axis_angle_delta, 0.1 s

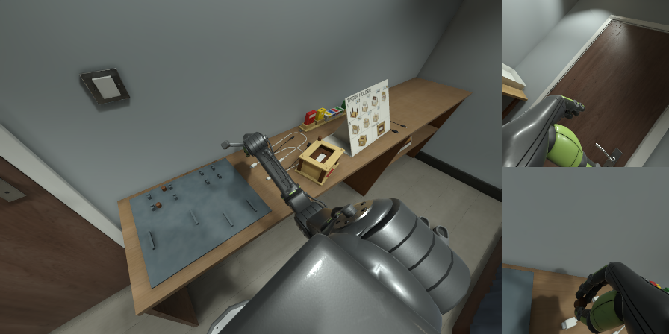R 560 -436 107, 22 -12 -97, 77 -58 25, 9, tips 15 34 124, 24 57 126, 6 58 125, -10 43 56, -22 42 51. L 254 437 388, 90 -44 0, -42 -85 -33, 96, tips 15 12 123, 21 -106 124, 4 -106 125, -13 -107 122, -28 -104 102. Base. Head -40 45. Camera 81 -52 633, 54 -45 -71, -64 -77 0

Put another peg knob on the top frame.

right position: -3.1 -4.2 1.2; rotation: -0.64 -0.77 0.00 4.0; gripper: 0.0; thumb: 0.2 1.7 -0.6; index: -0.2 -1.0 -0.4; middle: 0.0 -0.6 -0.3; ring: 0.0 0.0 0.0; little: 0.0 0.0 0.0
left position: 0.0 0.0 0.0
base: 0.0 0.0 0.0
head: 0.1 0.0
